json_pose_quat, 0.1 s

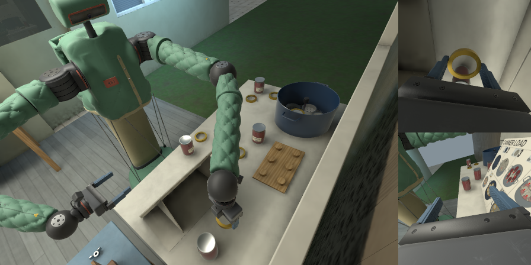R 602 -288 991, -17 98 -14, 98 17 -1, 110. L 955 -70 906, 0 0 -100, 100 -7 0, 71. Base. Camera 1180 -262 1621, -60 40 -70, 66 74 -14
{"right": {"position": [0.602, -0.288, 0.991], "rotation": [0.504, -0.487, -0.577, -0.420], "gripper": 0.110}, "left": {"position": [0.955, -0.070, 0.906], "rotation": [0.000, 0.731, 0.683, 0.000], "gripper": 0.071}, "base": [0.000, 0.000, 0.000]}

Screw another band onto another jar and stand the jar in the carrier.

{"left": {"position": [0.957, -0.129, 0.922], "rotation": [0.000, 0.672, 0.741, 0.000], "gripper": 0.061}}
